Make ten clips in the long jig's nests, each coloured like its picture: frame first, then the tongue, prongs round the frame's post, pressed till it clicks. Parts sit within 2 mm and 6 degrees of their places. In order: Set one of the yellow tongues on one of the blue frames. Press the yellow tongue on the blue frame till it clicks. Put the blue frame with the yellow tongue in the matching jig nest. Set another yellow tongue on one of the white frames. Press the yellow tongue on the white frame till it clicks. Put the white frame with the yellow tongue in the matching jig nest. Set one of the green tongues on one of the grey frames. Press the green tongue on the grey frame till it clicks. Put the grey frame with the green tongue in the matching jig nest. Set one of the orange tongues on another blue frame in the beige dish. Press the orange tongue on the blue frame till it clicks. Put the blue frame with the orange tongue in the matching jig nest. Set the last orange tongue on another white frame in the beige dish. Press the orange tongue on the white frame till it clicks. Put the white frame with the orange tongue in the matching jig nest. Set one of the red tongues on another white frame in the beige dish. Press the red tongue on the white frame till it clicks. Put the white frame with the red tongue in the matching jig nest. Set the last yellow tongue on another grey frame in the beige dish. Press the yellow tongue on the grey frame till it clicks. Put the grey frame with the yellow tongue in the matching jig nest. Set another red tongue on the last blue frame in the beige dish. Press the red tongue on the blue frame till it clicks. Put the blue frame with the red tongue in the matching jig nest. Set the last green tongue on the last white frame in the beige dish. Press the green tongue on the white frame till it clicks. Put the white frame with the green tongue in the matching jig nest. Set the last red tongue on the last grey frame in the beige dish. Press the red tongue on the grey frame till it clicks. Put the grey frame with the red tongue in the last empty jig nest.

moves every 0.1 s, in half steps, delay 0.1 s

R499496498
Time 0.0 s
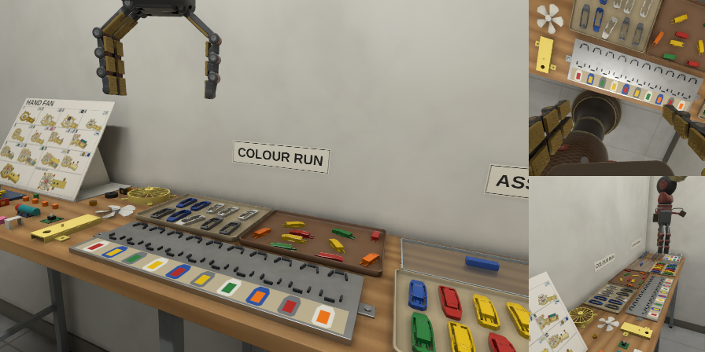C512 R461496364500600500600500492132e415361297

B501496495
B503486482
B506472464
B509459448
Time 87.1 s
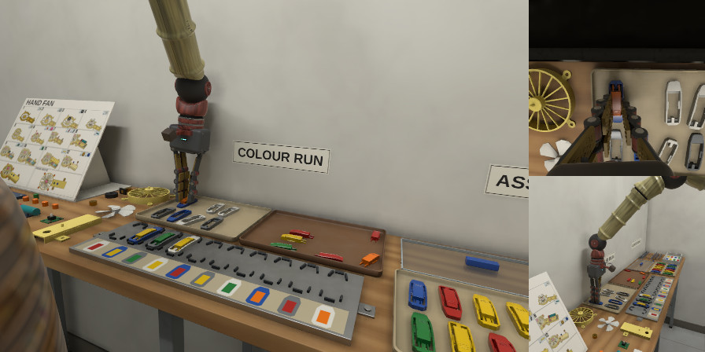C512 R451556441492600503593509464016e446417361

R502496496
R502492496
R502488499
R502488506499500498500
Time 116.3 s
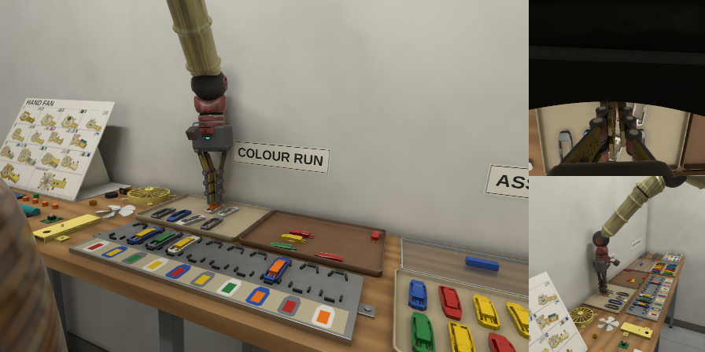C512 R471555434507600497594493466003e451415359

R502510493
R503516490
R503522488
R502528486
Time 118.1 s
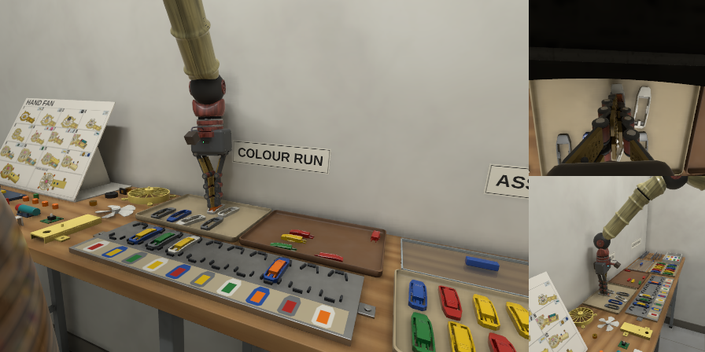C512 R471557433507600498594493467000e451417360

R504502495500500503522
R508492501503500508500
R513482508505500514500
R512482506
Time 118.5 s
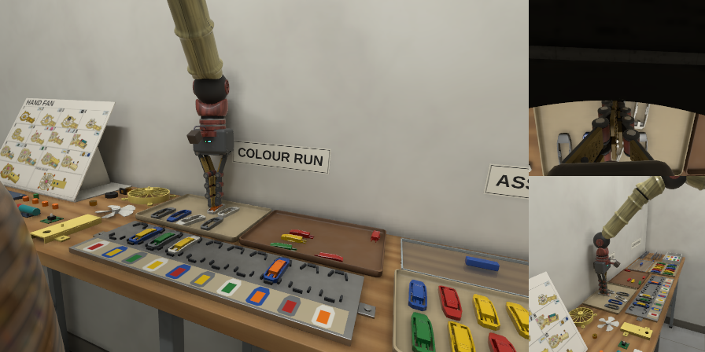C512 R472556435502600499594498466002e454416359

hold
R498494494501500502500
hold
hold
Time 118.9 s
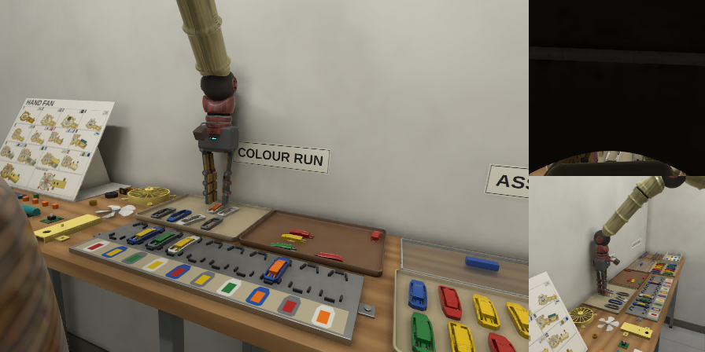C512 R473555435500600500594500467028e455415358

hold
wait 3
R500498500500496500500
R500502500
R502506499
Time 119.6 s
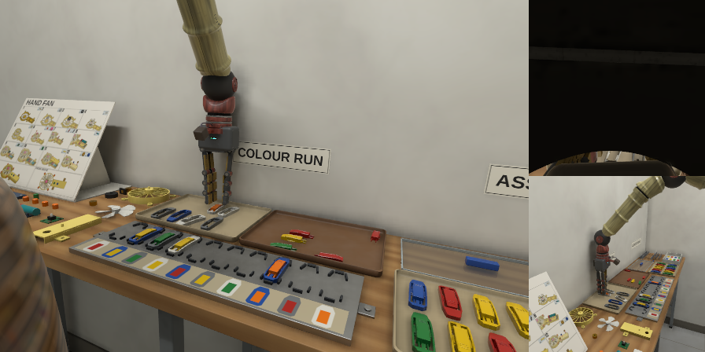C512 R473555435500600500595500467028e455415358

R502508496
R500508497
R500506497
R500502497
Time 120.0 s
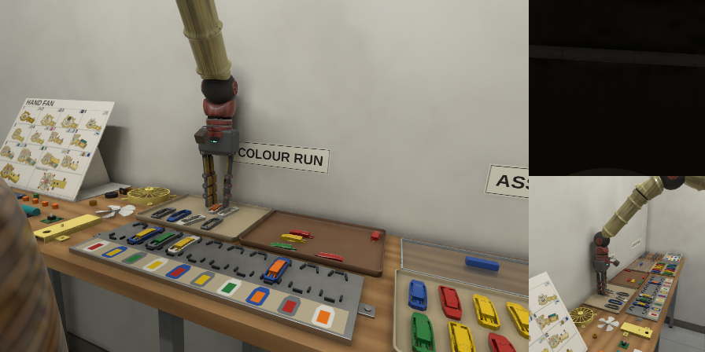C512 R473557435500600500595500468028e455417359

hold
hold
R500498497500500500489
hold
hold
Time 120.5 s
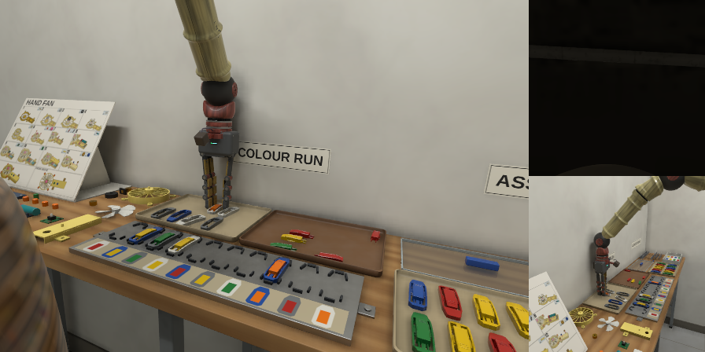C512 R473558435500600500595500468028e455418359

hold
hold
hold
hold
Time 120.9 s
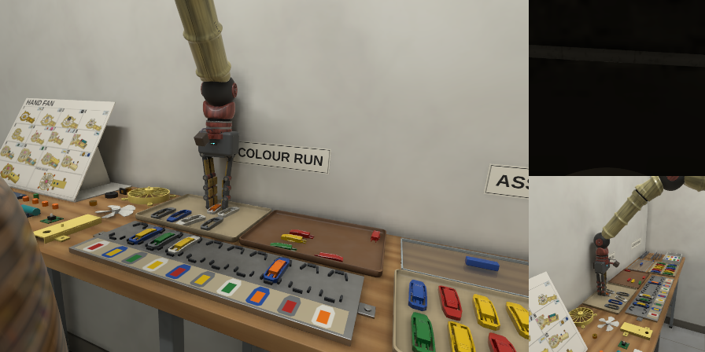C512 R473558435500600500595500468023e455418359

hold
hold
R502496499500500500490
hold
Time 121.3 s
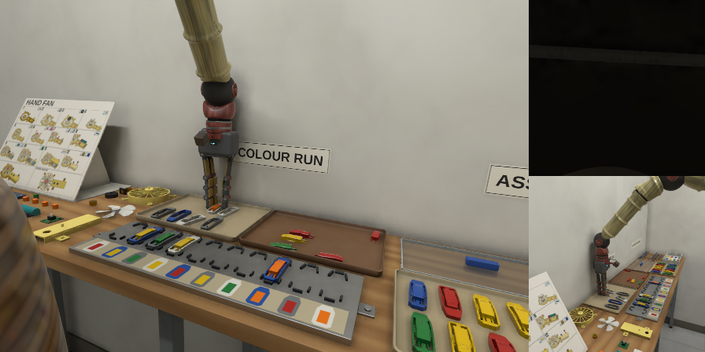C512 R473558435500600500595500468023e455418359

hold
hold
hold
hold
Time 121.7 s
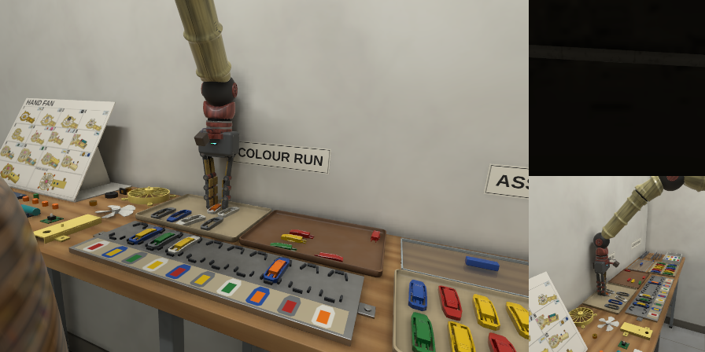C512 R473558435500600499595500468022e455418359

hold
R500476497
R502460493
R511458482
R524476459
R542484436498502501500
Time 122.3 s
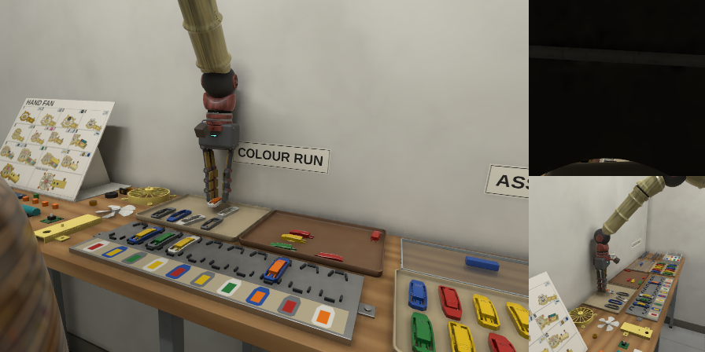C512 R474552434500600500595500468022e455413357

R556484418497502502500
R567484400496504501500
R573486390496504501500
R574490385496504501500
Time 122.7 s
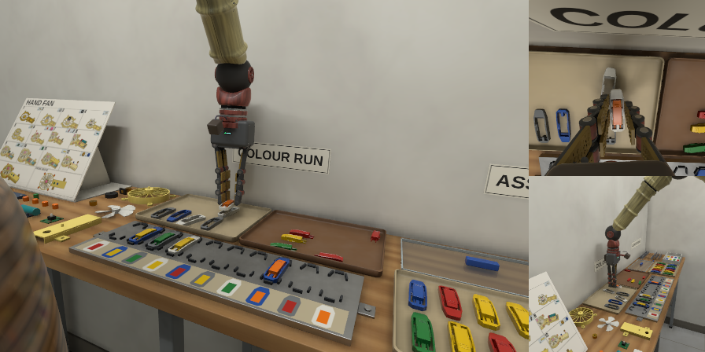C512 R486549415499600498594500466022e464403347

R575492386496504501500
R576496385496504501500
R578496387496504501500
R576498385496504501500
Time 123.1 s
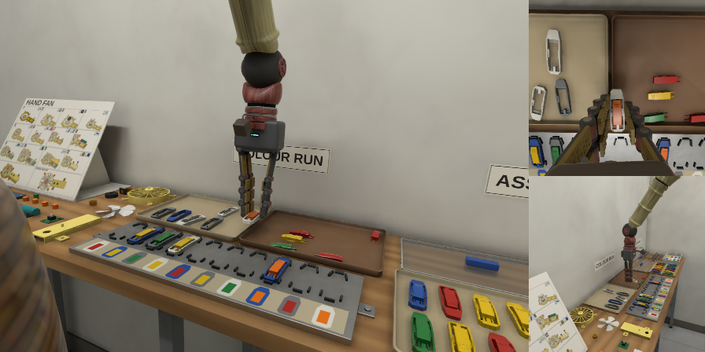C512 R501549392498600497593501464022e474396336

R575500386494504499500
R575504386494504499500
R574506389494502499500
R569508396496502501500
